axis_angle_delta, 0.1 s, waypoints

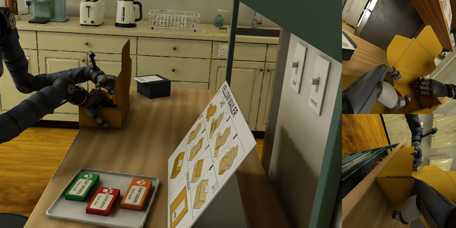R 537 -45 887, 66 3 -75, 2 100 6, 41, tips 15 19 124, 21 77 125, 4 74 125, -13 75 121, -27 76 109. L 503 168 934, -1 -97 -23, -99 3 -12, 53, tips 24 -15 124, 24 -82 125, 10 -84 125, -10 -41 65, -21 -40 58. Base. Camera 752 -1356 1425, 1 94 -35, 100 1 5

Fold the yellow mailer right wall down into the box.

right position: 0.2 0.0 -0.2; rotation: -0.31 -0.94 0.16 1.0; gripper: 4.2; thumb: 0.0 0.0 0.0; index: 0.0 0.0 0.0; middle: 0.0 0.0 0.0; ring: 0.0 0.0 0.0; little: 0.0 0.0 0.0
left position: 0.0 -0.1 -1.1; rotation: 0.16 0.98 -0.06 1.0; gripper: 5.6; thumb: -0.9 0.4 0.0; index: 0.0 0.0 0.0; middle: -0.3 0.1 0.0; ring: 0.0 0.0 0.0; little: 0.0 0.0 -0.1
base: 0.0 0.0 -0.1
